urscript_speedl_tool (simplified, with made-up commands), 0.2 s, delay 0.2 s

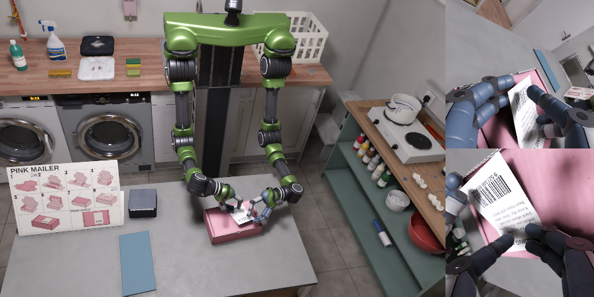R 174 1262 905, 50 86 1, -86 50 -5, 13, tips 0 -16 146, 12 15 147, -12 14 146. L 247 1246 852, -68 32 -66, -65 -69 33, 15, tips 0 17 145, 12 -16 146, -12 -14 147. Base. Camera 1354, 7 70 71, 100 -9 0

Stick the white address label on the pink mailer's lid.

right: speedl(in_tool([0.000, -0.002, 0.001, 0.00, 0.00, 0.00]), a=5)
right: rq_move(199)
right: set_thumb([0.000, 0.000, 0.000])
right: set_index([0.000, 0.000, 0.000])
right: set_middle([0.000, 0.000, 0.000])
left: speedl(in_tool([-0.028, -0.020, -0.045, 0.27, -0.47, -0.38]), a=5)
left: rq_move(220)
left: set_thumb([0.000, 0.000, 0.000])
left: set_index([0.000, 0.000, 0.000])
left: set_middle([0.000, 0.001, -0.006])
set_base([0.000, 0.000, 0.00])
